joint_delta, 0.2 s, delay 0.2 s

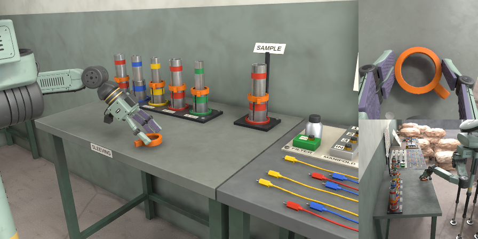R joints -87 84 91 141 86 54 -168, 591 -57 23, 29 -59 -75, -89 -45 0, 69. Torso joints 617. Base. Camera -59 -757 412, 71 62 -34, 65 -76 -5

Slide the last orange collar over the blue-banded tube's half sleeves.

R491537394424397548512485 T501
